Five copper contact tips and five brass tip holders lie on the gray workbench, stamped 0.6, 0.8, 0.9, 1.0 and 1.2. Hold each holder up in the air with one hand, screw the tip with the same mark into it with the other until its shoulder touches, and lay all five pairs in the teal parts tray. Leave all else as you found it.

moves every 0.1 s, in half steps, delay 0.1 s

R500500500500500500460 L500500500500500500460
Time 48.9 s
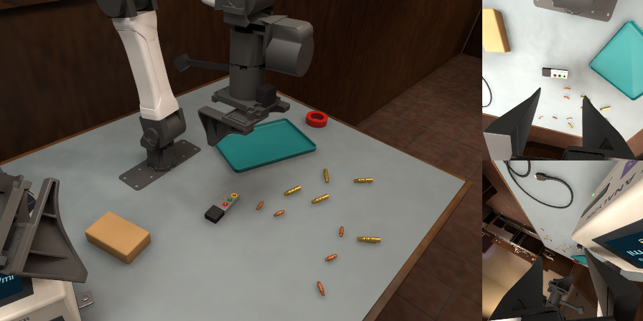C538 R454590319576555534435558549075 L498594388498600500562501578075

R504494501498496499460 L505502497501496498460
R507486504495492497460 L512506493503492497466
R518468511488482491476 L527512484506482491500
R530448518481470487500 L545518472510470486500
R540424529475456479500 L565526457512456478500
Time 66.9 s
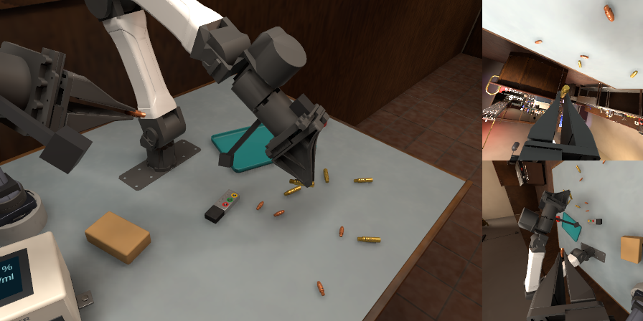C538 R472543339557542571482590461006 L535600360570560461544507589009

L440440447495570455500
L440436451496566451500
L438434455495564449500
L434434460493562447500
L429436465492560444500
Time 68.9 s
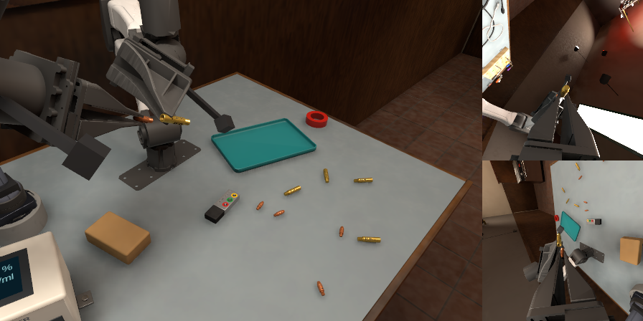C538 R473546341555543572483590460007 L485561340499491400557418507009

hold
hold
R507496504
R510494509
R512494509
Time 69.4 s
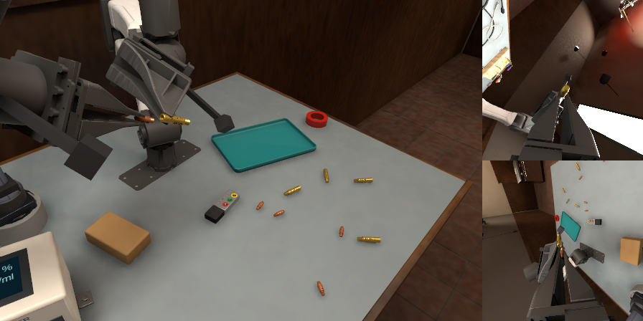C538 R474546341555543572483590460007 L485561340499491400557418507009

R510492509
R508494508
R507494506
hold
hold
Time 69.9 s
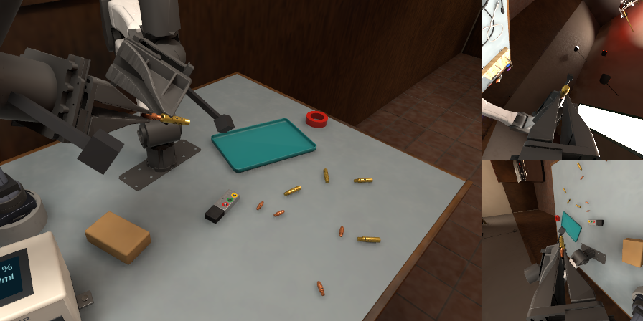C538 R475546342555543572483590460007 L485561340499491400557418507009

R503496503500502500500
hold
hold
hold
R501496502
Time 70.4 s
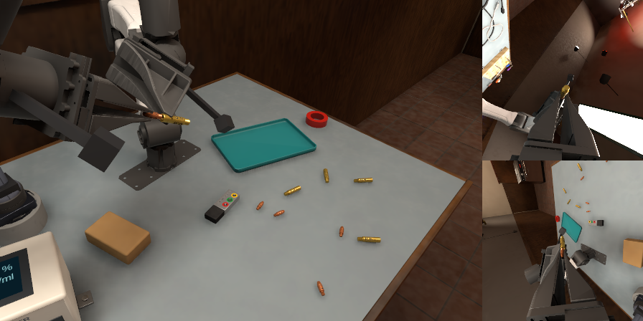C538 R475545343555543572483590460007 L485561340499491400557418507009

R503498503
R505500505
R507502506
R507500506
R507498504501500498500 L500492500
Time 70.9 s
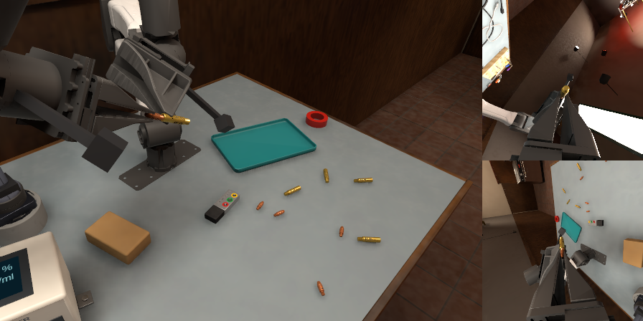C538 R476546343555543571482590459007 L485561340500491400557418507009

L500492500499500498500
hold
hold
R503498503
hold
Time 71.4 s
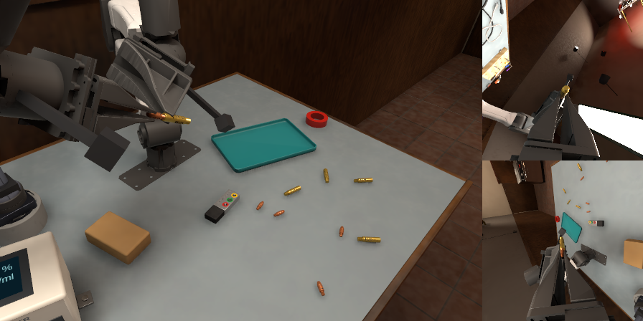C538 R476546343555543572483590460007 L485561340500491400557418508009

hold
R505498505510506509500
R504498507523512521500
R504500507548528544500
R504500509570540564500
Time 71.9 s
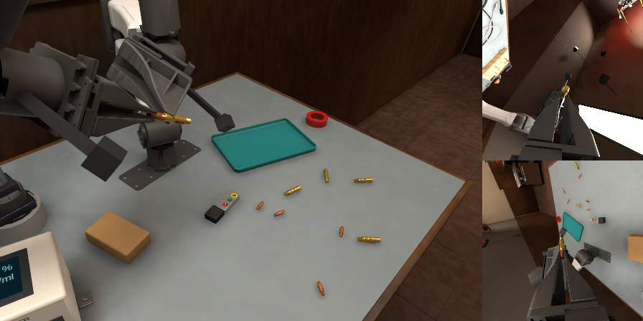C538 R476546343555541572474591468007 L485561340500491400557418508009

R504498509585548578500
R501498511592550584500
R501496513593550585500
R500496515595548585500
R500494515595548585500
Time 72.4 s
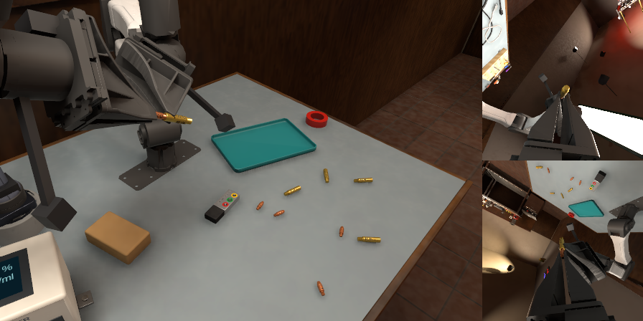C538 R477546343563530572428557539007 L485561340501491400557418508009

R500492516595548585500
R502492515593548585500
R503492513594548583500
R503490513594550583500
R505490514594550583500
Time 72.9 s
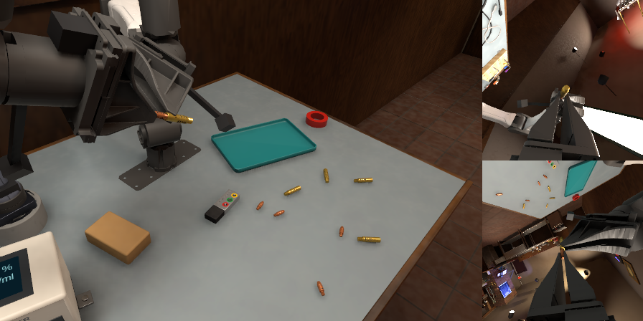C538 R476546344573526563445467577007 L486561340501490400557418509009

R505490512594550583500
R504490507596550581500
R505488505596550581500
R503490505595550581500
R503490503594552583500
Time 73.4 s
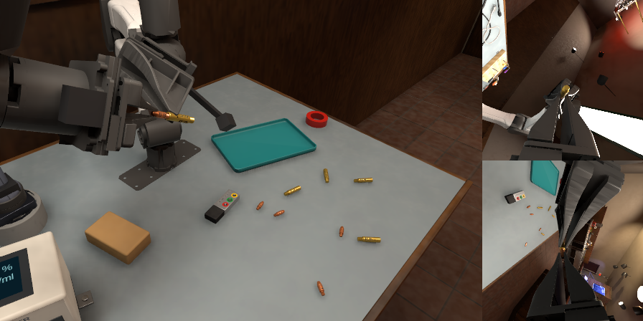C538 R477546344578535553514409539007 L486561340502490400557418509009

R502490501593550580500
R502492499574542565500
R500492500552528545500
R501492498529516522500
hold
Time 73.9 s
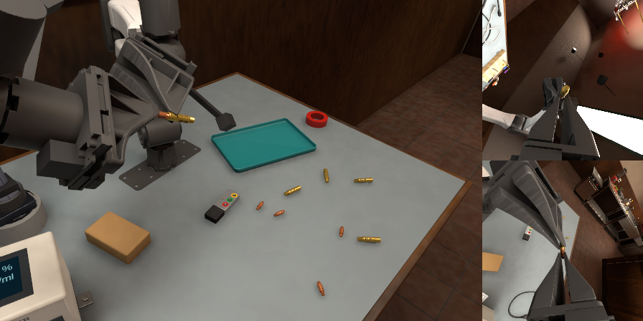C538 R477545344573545551562424478007 L486561340502490400557418509009

hold
hold
hold
hold
hold
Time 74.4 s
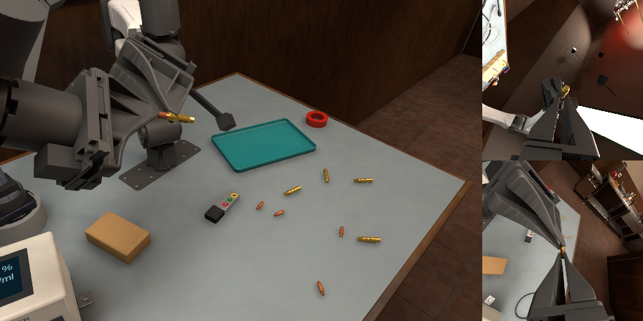C538 R477545344573545551563426475007 L486561340502490400557418509009

R501494502481490478513
R503496505459476458500
R503496505435462433500
R502500509418452420500
R502500509408446411500
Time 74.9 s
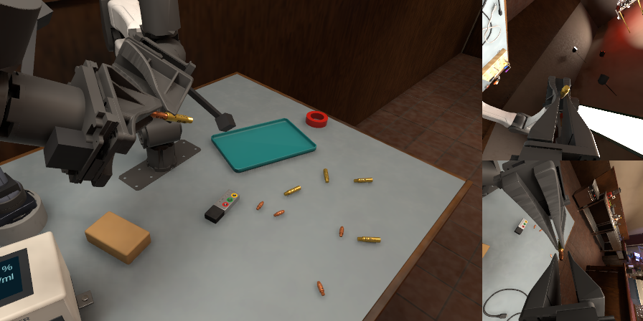C538 R477545344576539551543410505020 L485561340501490400557418509009

R503502505404446409500
R501502504405446407500
R500502506405444407500
R501502504405444407500
R501502504404446409500
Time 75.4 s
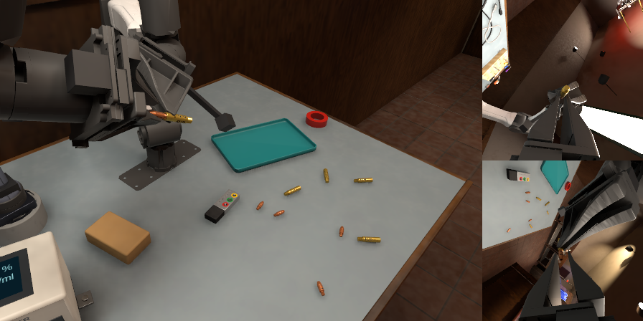C538 R477546345576526560468435569020 L485561340501490400557418508009

R501500502405446407500
R501498502407446407500
R502496501405444407500
R500494500405444407500
R498494499405444407500
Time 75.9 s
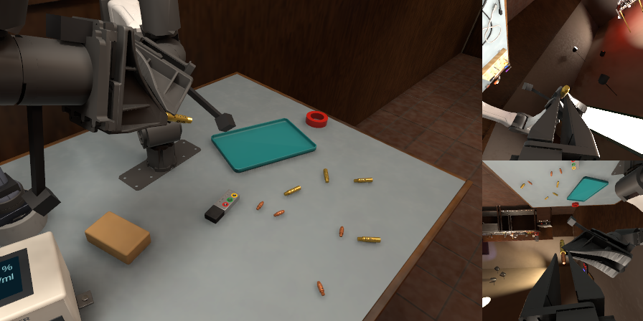C538 R478548345566525571425527560020 L485561340501490400557418508009

R498492499405446407500
R498494499407446407500
R498496501406446409500
R498500501416452420500
R497502503429460434500
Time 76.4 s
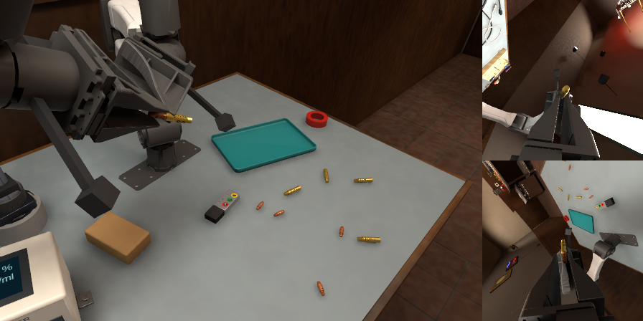C538 R478546345557536574459590488020 L485561340501490400557418508009

R498502501454474457500
hold
hold
R495500503
hold
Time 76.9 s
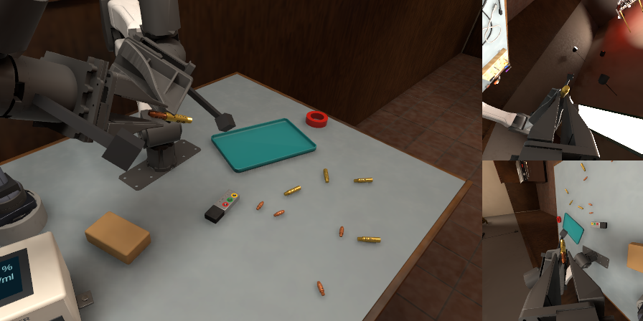C538 R479547345556541572485590460020 L485561340501490400557418508009

hold
hold
R494500498
R492502498503500503487
R491502502520510520500
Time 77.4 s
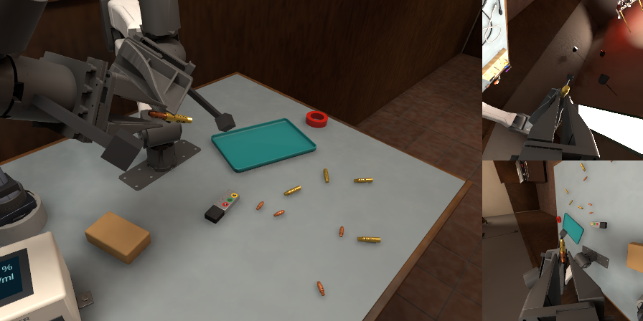C538 R478547345556541572485590460018 L485561340501490400557418508009

R493502502541522540500
R494502500566536563497
R493500504583546578500
R493498502594552589500
R493496502596554591500
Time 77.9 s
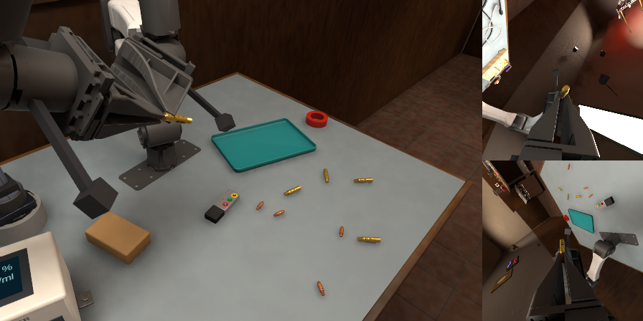C538 R478547345559533574447584505007 L485561340501491400557418508009

R492494508598552592500
R494494509598552590500
R496492509598552590500
R496492509598552590500
R498492508598552590500
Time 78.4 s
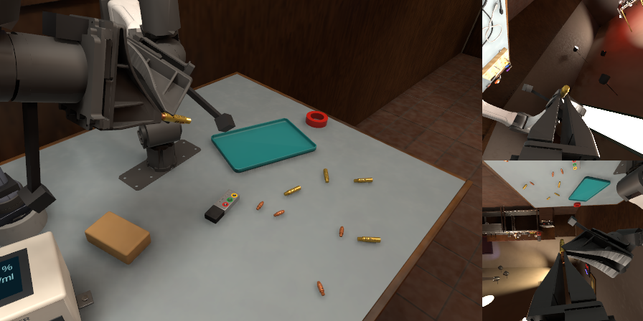C538 R478547345570525567430507571007 L485561340500491400557418508009

R498492508599552588500
R500490508599552588500
R500492506601552589500
R501492504601554589500
R503494505599554588500
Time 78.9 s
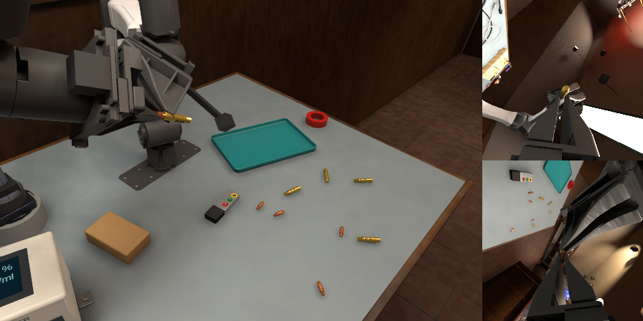C538 R477547345578530554487422562007 L485560340500490400557418508009

R503496503599552588500
R503496503597552586500
R503496503587548577500
R504498499570538562500
R503498497527514522500
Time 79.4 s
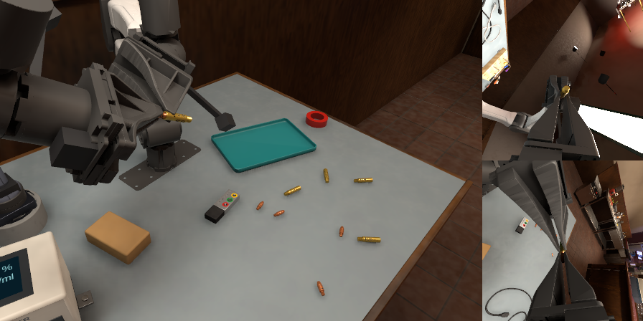C538 R478546345575544550554417491007 L485560340501490400557418509009

R499498502480488480512
R498498506442466445500
R499496504419454423500
R500494500409450412500
R500496500406448409500
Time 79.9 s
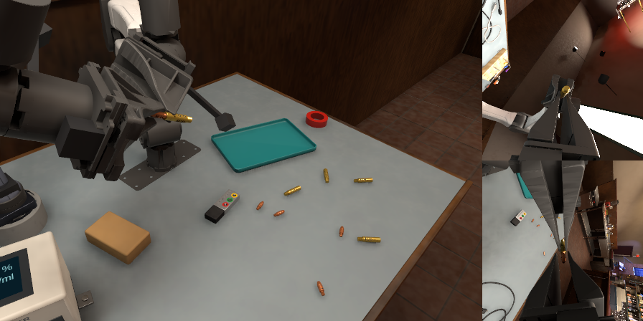C538 R477547345577538551531408522019 L485560340501490400557418509009

R499496502402444408500
R497496503404444409500
R495494503404444409500
R497492503403444406500
R498492501404446409500
